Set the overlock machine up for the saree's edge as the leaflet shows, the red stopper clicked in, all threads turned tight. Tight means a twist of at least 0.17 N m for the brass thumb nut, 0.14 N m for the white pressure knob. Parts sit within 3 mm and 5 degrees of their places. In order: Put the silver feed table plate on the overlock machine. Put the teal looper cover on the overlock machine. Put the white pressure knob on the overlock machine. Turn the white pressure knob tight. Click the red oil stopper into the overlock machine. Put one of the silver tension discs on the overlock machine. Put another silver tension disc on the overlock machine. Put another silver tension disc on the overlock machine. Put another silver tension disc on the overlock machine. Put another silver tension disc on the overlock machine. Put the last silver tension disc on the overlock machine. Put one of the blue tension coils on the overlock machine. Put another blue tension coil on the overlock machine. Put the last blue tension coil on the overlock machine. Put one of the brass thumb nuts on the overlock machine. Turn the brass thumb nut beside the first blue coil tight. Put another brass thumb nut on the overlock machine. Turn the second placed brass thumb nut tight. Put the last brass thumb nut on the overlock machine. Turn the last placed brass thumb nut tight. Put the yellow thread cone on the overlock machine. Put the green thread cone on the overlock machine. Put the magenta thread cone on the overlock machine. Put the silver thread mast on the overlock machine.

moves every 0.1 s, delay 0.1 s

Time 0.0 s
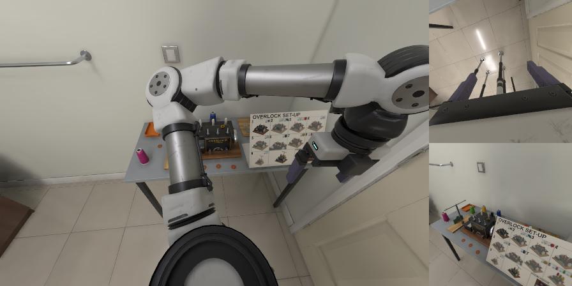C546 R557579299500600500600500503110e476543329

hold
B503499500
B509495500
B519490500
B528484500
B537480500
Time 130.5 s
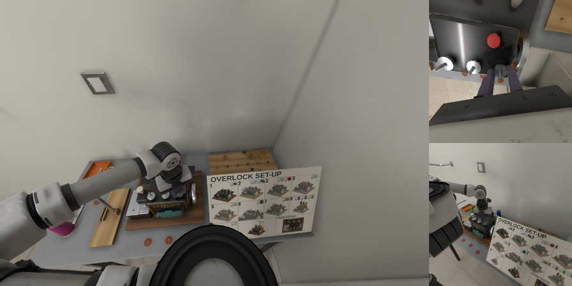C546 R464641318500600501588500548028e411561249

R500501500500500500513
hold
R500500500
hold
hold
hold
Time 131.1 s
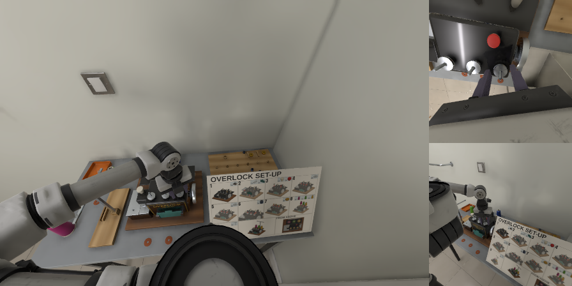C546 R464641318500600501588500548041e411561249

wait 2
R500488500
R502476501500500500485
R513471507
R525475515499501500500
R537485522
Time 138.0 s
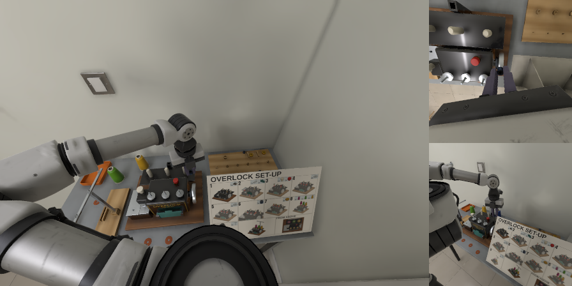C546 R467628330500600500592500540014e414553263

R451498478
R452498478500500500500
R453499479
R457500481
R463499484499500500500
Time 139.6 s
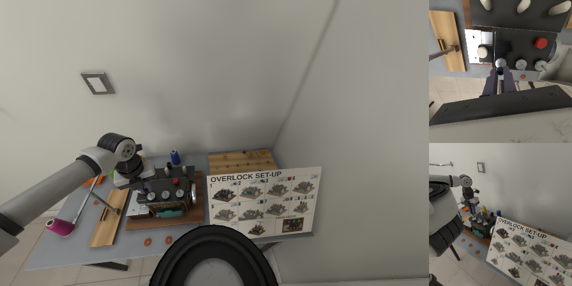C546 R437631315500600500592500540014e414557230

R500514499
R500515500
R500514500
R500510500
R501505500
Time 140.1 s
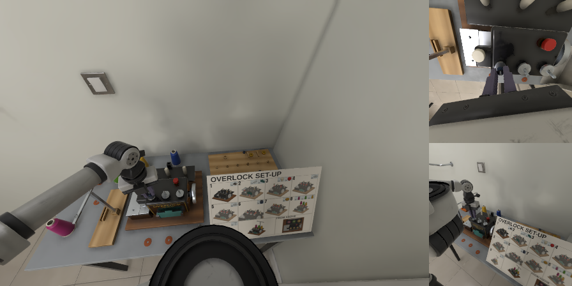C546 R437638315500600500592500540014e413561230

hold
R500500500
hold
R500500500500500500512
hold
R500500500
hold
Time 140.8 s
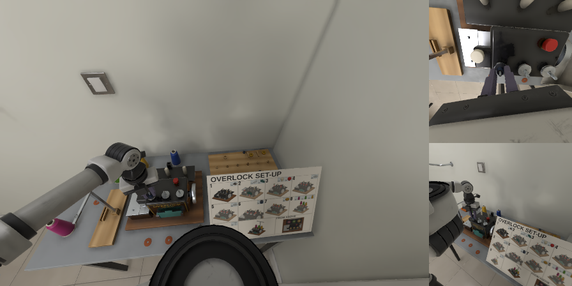C546 R437638315500600500592500540026e413561230

hold
hold
R501488501
R504477504502500501495
R517477516509499504500
R531484529515498506500
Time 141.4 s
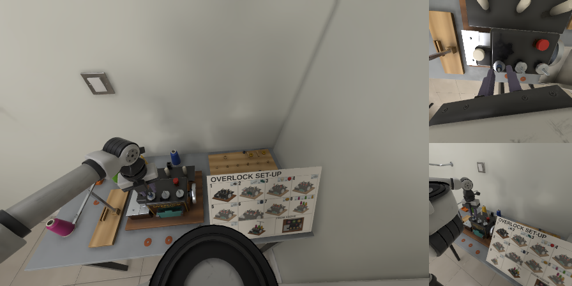C546 R440631318497600505591500541026e413558231

R539495535515498506500
R541504535511499504500
R542510534506499502500
R542513533502498501500
R542515532500498500500
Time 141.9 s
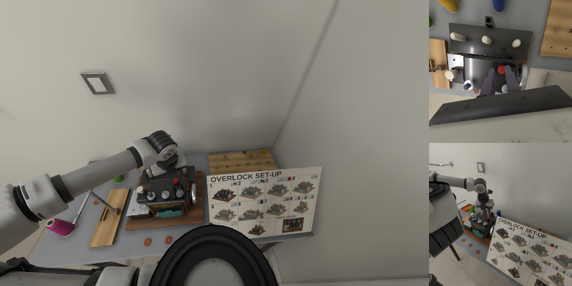C546 R461633336489597521590500544021e412557256

R542516532500498500500
R541516531
R541516531501498500500e517516559
R541516532
R541516532500498500500
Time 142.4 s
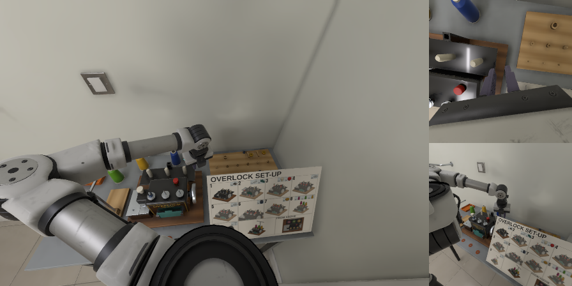C546 R483642354489597521588500547021e420564290

R541516531
R542515532501499500500
R541515532501498500500
R541516532
R541516531500498500500
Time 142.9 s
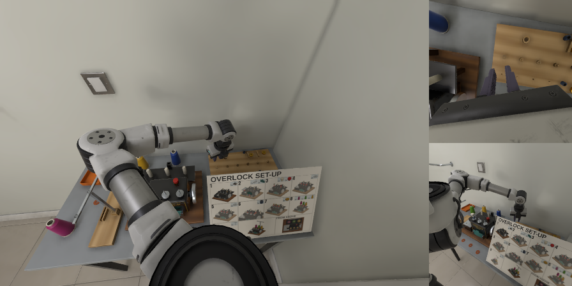C546 R505650371488597520587500550021e437571315

R541516531
R541515532501498499500
R541515533
R540516532501499500500
R540515532501498500500
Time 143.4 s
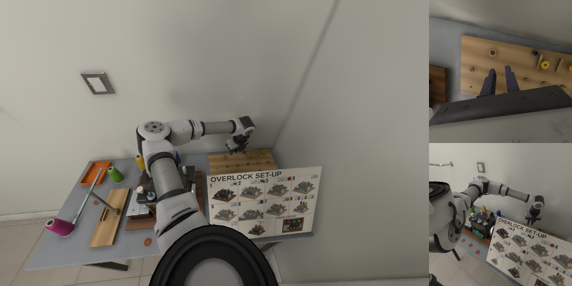C546 R527659388488597519585500553021e461579332

R536514529
R531511525501499500500
R522508518
R514505512
R506502506
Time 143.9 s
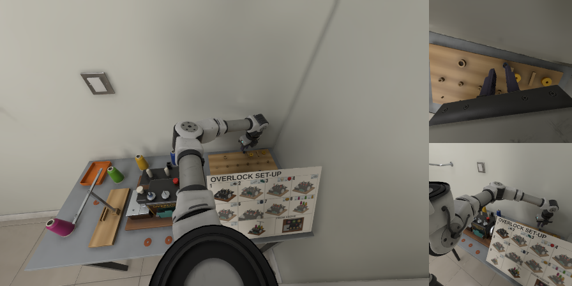C546 R541665400487597519584500555021e479585338

R502500502
hold
hold
R500507501
R500514502500499500500
R500517502
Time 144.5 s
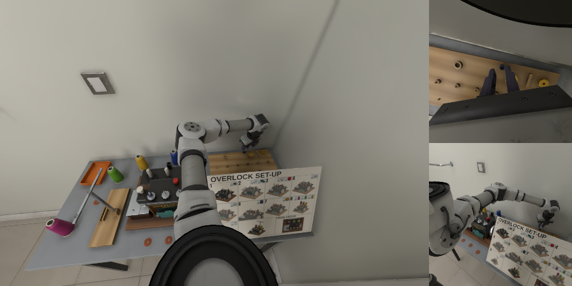C546 R542667400487597520584500555021e480587338

R500515502
R500513501
R500510500
R500505500
hold
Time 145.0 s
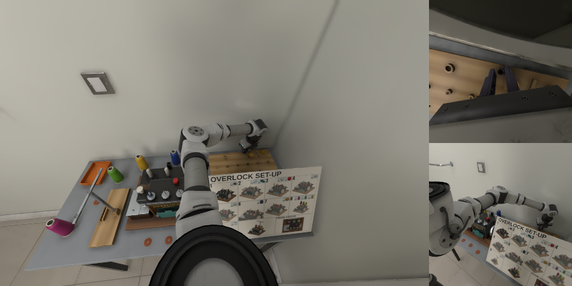C546 R542674401487597519583500555021e482590338

hold
R500500500500500500479
hold
hold
hold
hold
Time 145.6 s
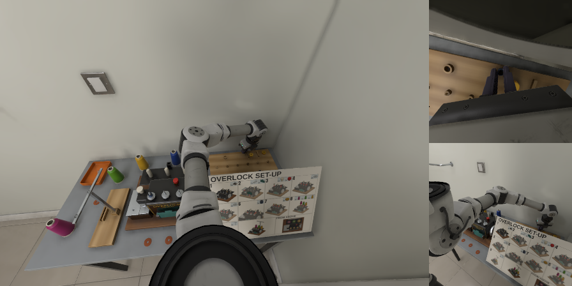C546 R542674401487597519583500555013e482590338

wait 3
R499488499e496497500
R496475496
R484469487
R472470476
R465473470
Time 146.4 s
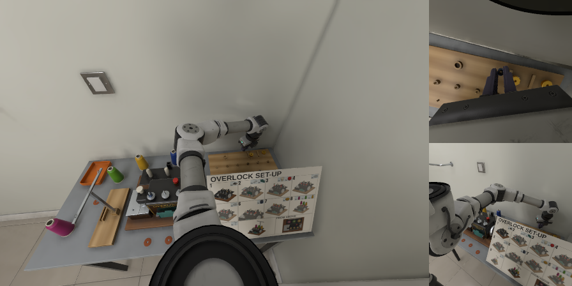C546 R536662395487597520583500555013e471583336

R464474468499500500500
R463474468
R463474468
R463474467e458482473
R463474467e459483470
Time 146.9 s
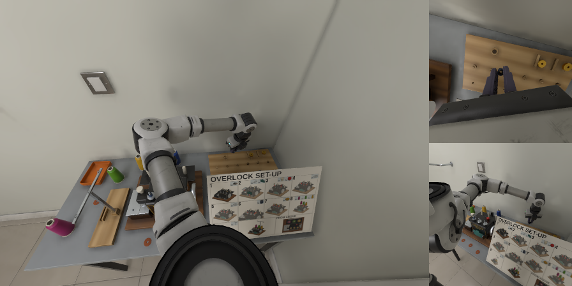C546 R519649380487597520583499555013e448572324

R463474468e462483468
R463474468499500500500
R463476467
R462478467
R460483466
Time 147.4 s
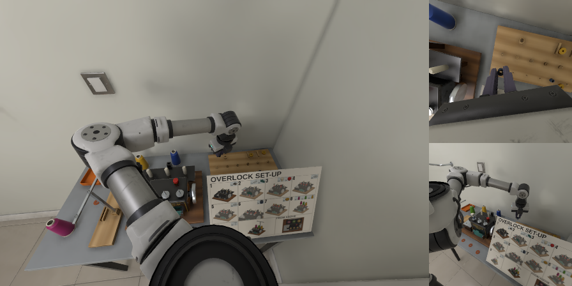C546 R497635361487597521584499555013e429563304

R459488465
R459492464
R459494464e474498442
R459495464499499499500
R459495464
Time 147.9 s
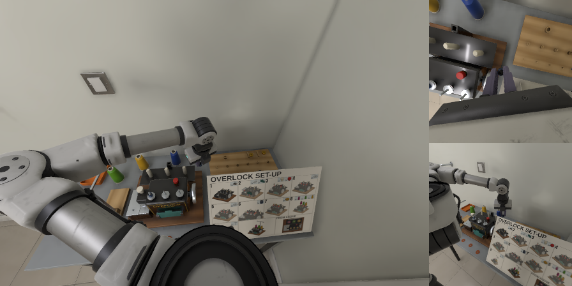C546 R476630341487597520583499555013e414559273

R459495464
R459495464
R461495466
R465496469
R472498476
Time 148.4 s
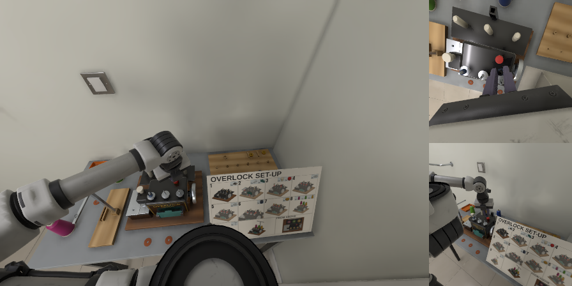C546 R457627324488597520583499555013e412559237

R480499483
R490499491
R497500497
hold
hold
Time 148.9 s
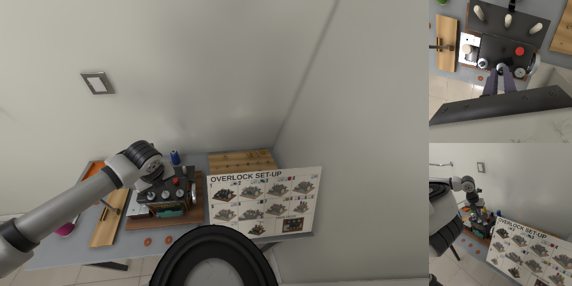C546 R450627318487597520583500555013e413560228

R500505499
R500511498
R500513499
R500512500
R500513500e498510503
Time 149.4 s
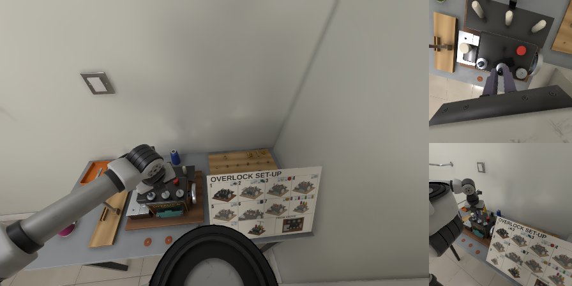C546 R450631317487597520583500556013e413562229

R501519499
R502521498
R500515500
hold
hold
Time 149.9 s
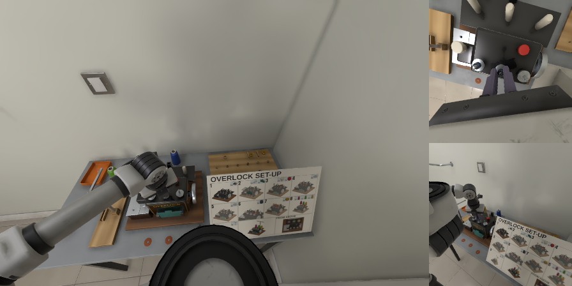C546 R450638317487597519583500556013e412566229

hold
R499500501500500500512
hold
hold
hold
hold
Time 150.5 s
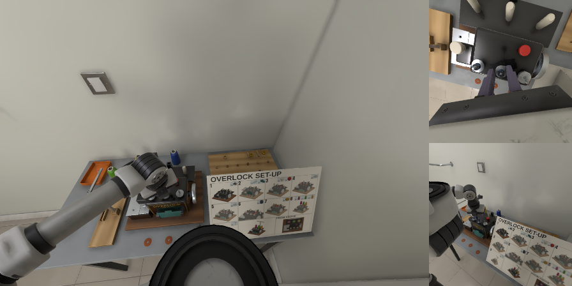C546 R450638317487597519583500556025e412566230

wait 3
R502488501
R506477502
R520474507495497496500
R537478513489494492500
R547485517487493491500
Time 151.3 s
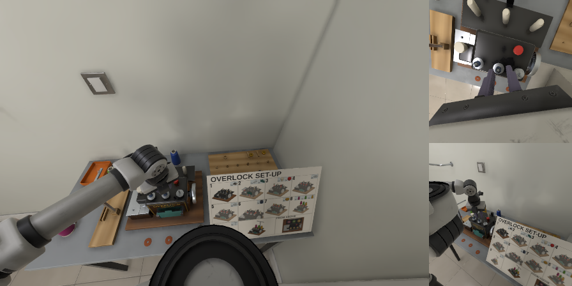C546 R458628320492599512581499559025e411560241

R550491518488492492500
R551495519493492495500
R550497521497492498500
R550499521500492499500
R550500521500492499500
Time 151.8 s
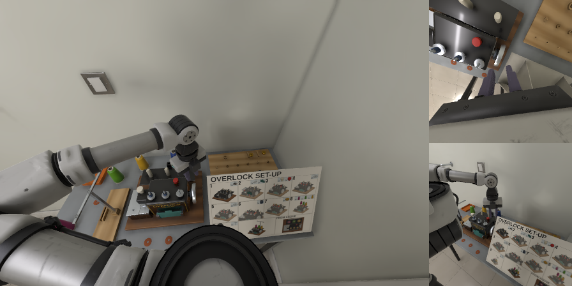C546 R485625331500600500571500570025e416555275

R550500522500492500500
R550500522501492500500
R550500521501492500500
R549501521500493500500
R549502522500493499500
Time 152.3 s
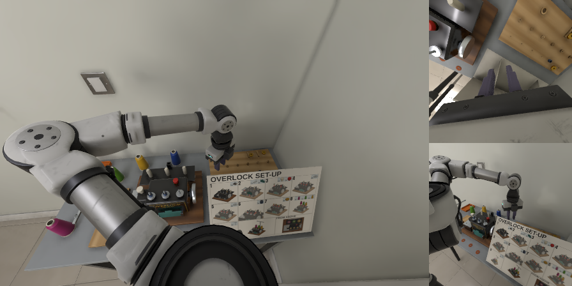C546 R509625342499600500561501579025e432553305

R550504522501492499500
R549506521501492500500
R549507521501492500500
R549508521501492500500
R549509522501492500500
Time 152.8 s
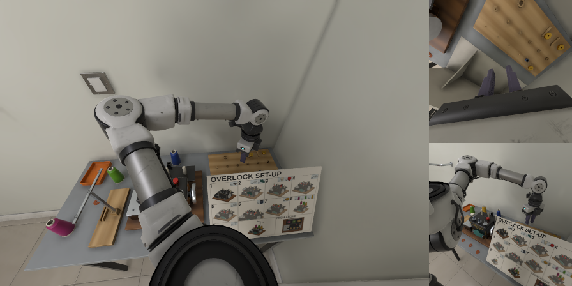C546 R535628353500600500549500587025e455555325

R548511521501492499500
R546515520501492499500
R537527517501492500500
R527539512500491500500
R513548507500491499500
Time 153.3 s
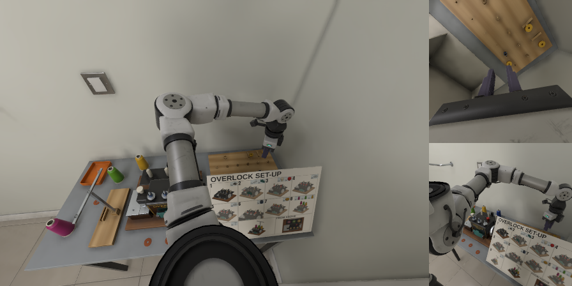C546 R559640364499600500533501594025e477563336

R503552503501492499500
R499549501501493500500
R499542499500494500500
R499530499500496499500
R499519500501497499500
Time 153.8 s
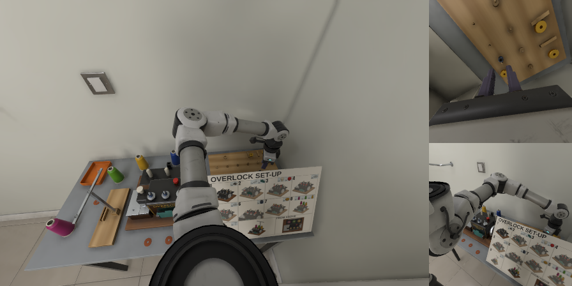C546 R560662365500600500522501598025e480575338

R500509501
R500503500
hold
hold
R499507501
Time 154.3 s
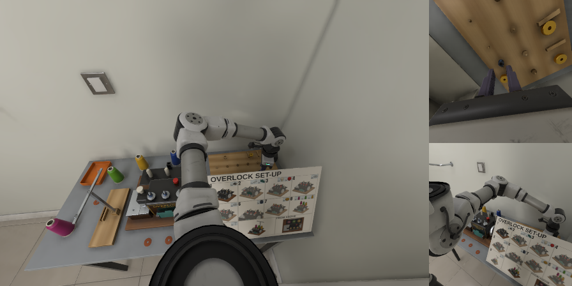C546 R561666365500600500520499598025e480576338

R498514502
R498517502
R499515502
R499512501
R500510500
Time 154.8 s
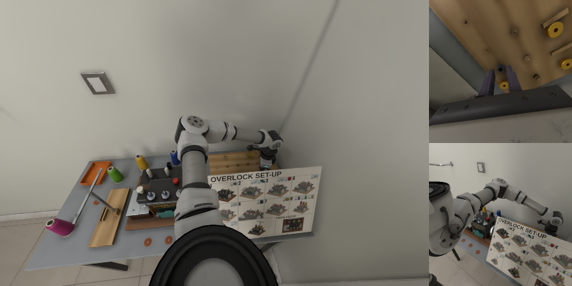C546 R560673366500600500520500598025e481581338

hold
hold
hold
R500500500500500501475
hold
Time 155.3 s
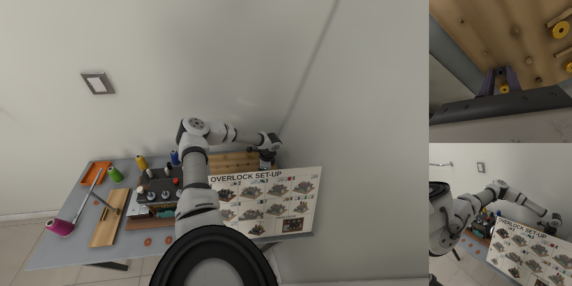C546 R560675366500600500520500598025e482581338

hold
hold
hold
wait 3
R499487500
R498473499
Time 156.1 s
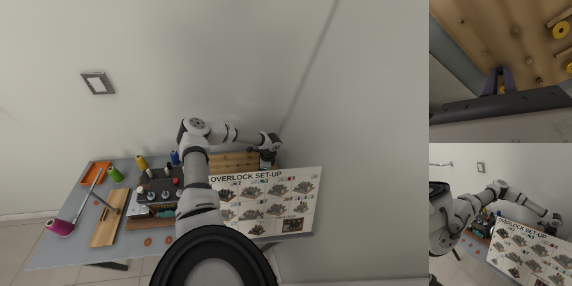C546 R560674366499600500520500598014e482580338

R491461496
R484455492499500500500
R479452490
R477452489
R474454488
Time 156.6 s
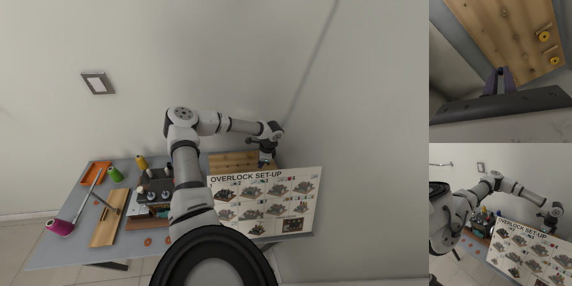C546 R551649361500600500520500598014e470565334

R471456486
R466461484
R462467482
R458471480
R457472480
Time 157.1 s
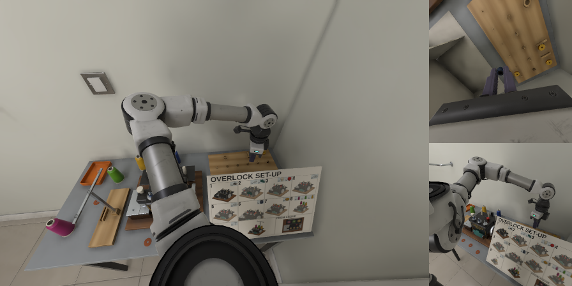C546 R535631353500600501520499598014e451552321

R457473480499500500500e456500466
R457473480e458506465
R457473480
R457473479
R456475479
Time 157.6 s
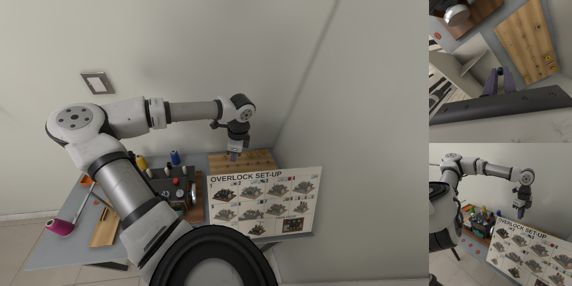C546 R510615341500600501520500598014e430549300

R455477479
R453484479
R451491478
R451502477
R453512477
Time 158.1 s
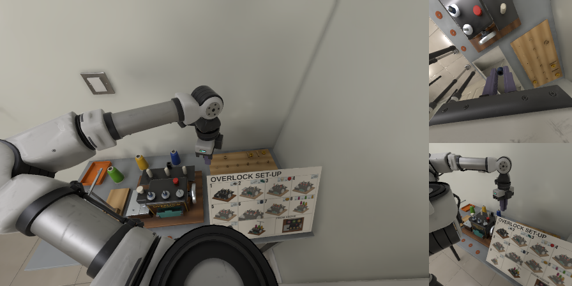C546 R485608329500600500520500598014e416552272

R457524480
R462532482e489518455
R469534485e493513462
R475530488500500500500e496513470
R482522491
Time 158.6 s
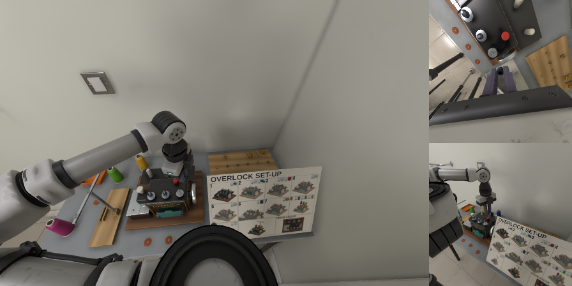C546 R466623320500600500520500598014e410561250

R488515494
R494507498
R498502499
hold
R500500500
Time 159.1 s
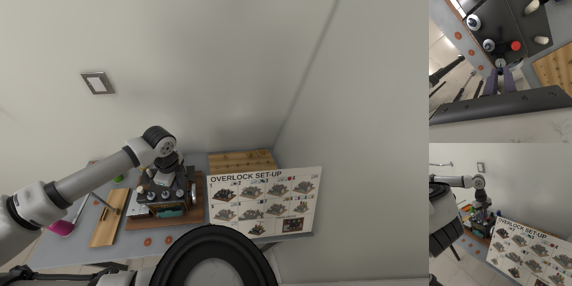C546 R463627318500600500520500598014e410563246

R500501500
R502506500
R503511499
R503512499
R501512499
R500513499
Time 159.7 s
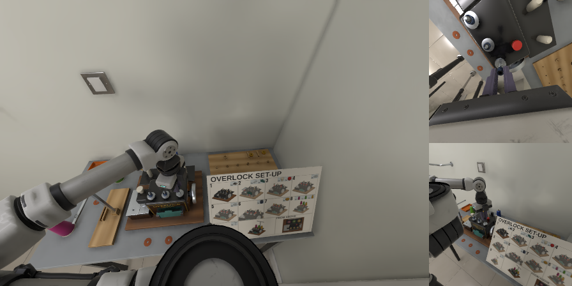C546 R464631318500600500520500598014e410565247

R500515499
R500514500
R500510500
R500505500
hold
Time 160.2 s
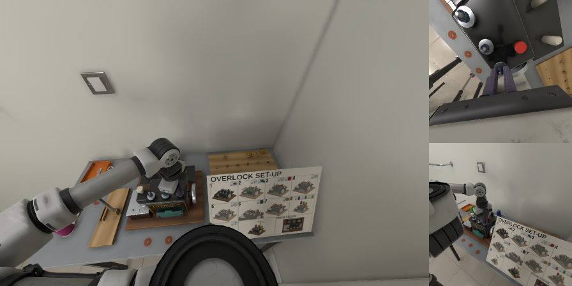C546 R464638318500600500520500598014e409568247

hold
R500500500500500500512
hold
hold
hold
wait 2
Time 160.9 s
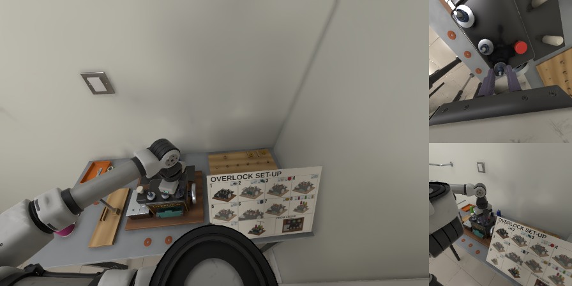C546 R464638318500600500520500598026e409568247

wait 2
R500488500
R502476502500500500508
R514474512500499500500
R528479523500497499500
R537488531499496499500
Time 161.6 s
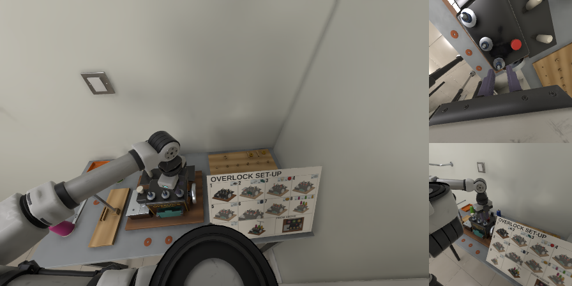C546 R468629321500600500519500598028e410563256

R540496534499496500500
R542500534500496500500
R542501534501496500500
R541504534501496500500
R541508534501496500500
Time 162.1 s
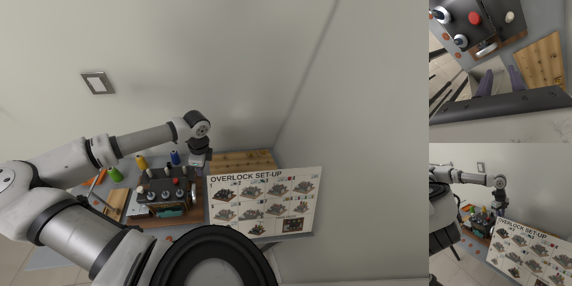C546 R492628341500600500511500599034e420561289

R540515533500496500500
R538520532500497500500
R537523532501497500500
R537524531501496500500
R537524531501496500500
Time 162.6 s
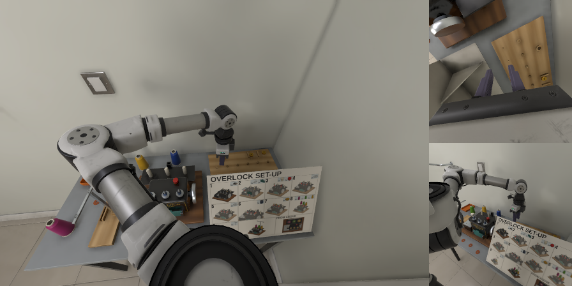C546 R512638359500600499504501600034e436566314

R537524531501496500500
R537525531501497499500
R537525531501497499500
R536525532501496500500
R537524532501496500500
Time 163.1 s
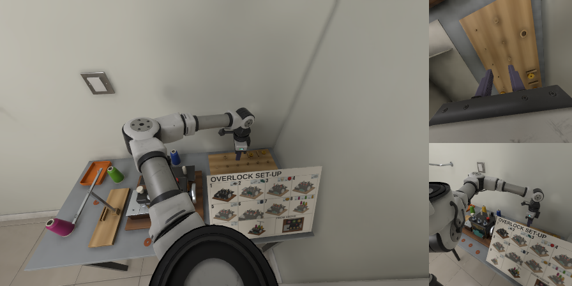C546 R532651375500600499497501600034e457575330

R537524531501496500500
R536524531501497500500
R532522528501497500500
R527519524501497500500
R519514518
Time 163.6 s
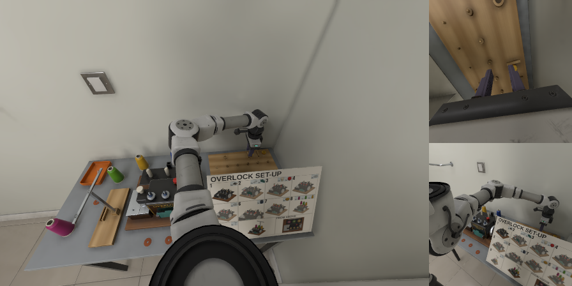C546 R549662389500600499491501600034e481584338

R512509512501499499500
R505504506
hold
hold
R499508502
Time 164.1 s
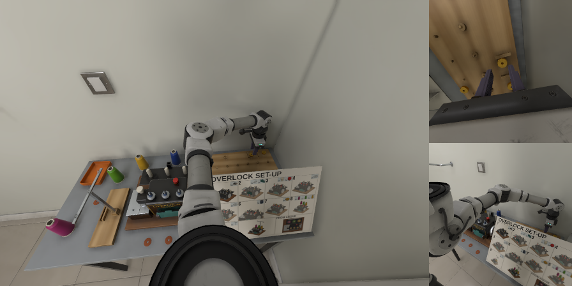C546 R554665394501600500489500599034e485586339

R499516504
R499519504
R499517502
R500514501
R500512500
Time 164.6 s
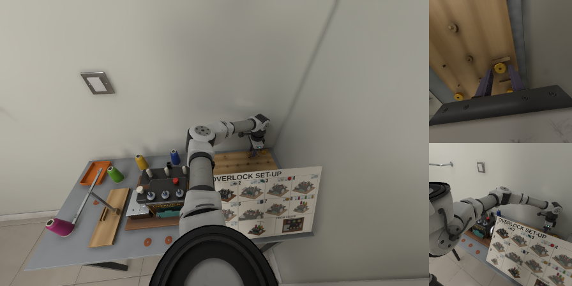C546 R553674395501600500489500599034e488591339

hold
R500502500
hold
R500500500500500501466
hold
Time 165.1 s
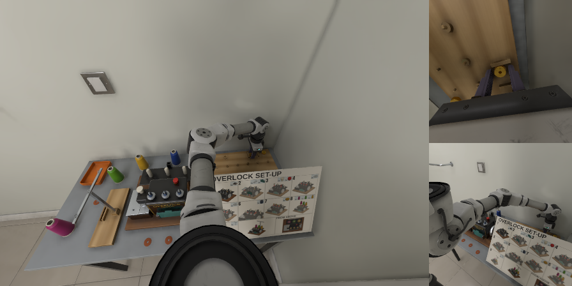C546 R553676395500600500489500599034e488592339

hold
hold
hold
hold
hold
